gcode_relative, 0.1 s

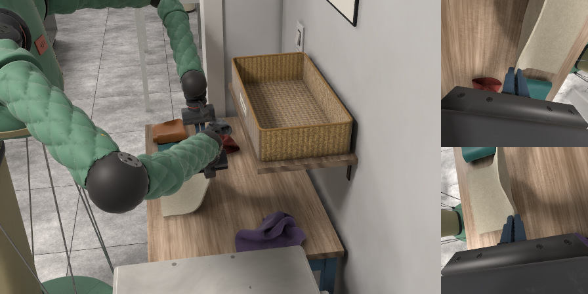R 604 -144 920, 5 55 -83, 100 1 7, 3. L 602 83 912, 7 -10 -99, -100 -1 -7, 4. Base. Camera 495 -1550 1871, 9 85 -52, 99 -12 -3

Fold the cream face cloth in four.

T1 G91 G1 X5.9 Y0.5 Z-3.7 A0.0 B-0.3 C0.0 S0.0
T2 G91 G1 X6.4 Y-0.4 Z-4.0 A0.0 B-0.4 C0.0 S6.5
